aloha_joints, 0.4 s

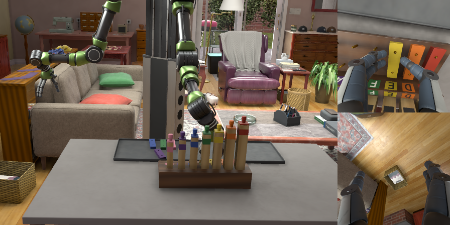R joints 55 12 78 -35 -112 -63, 275 -598 115, 0 0 -100, 100 0 0, 126, tips 0 -75 146, 12 74 147, -12 74 147. L joints 39 28 45 -40 -74 -82, 455 608 55, 2 -2 -100, -58 81 -3, 30, tips 0 23 145, 12 -23 147, -12 -24 146. Torso joints 786. Base. Camera 1790 1198 722, -81 -49 -31, -53 85 3
[0.685, 0.492, 0.787, -0.696, -1.296, -1.433, 0.24, 0.000, 0.023, 0.145, 0.012, -0.023, 0.147, -0.012, -0.024, 0.146, 0.963, 0.218, 1.370, -0.606, -1.961, -1.091, 1.00, 0.000, -0.075, 0.146, 0.012, 0.074, 0.147, -0.012, 0.074, 0.147, 0.786, 0.000, 0.000, 0.000]

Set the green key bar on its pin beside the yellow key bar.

[0.582, 0.202, 1.301, -0.676, -1.533, -1.507, 0.25, 0.000, 0.025, 0.145, 0.012, -0.024, 0.147, -0.012, -0.025, 0.146, 0.963, 0.218, 1.369, -0.606, -1.961, -1.091, 1.00, 0.000, -0.075, 0.146, 0.012, 0.074, 0.147, -0.012, 0.074, 0.147, 0.786, 0.000, 0.000, 0.000]
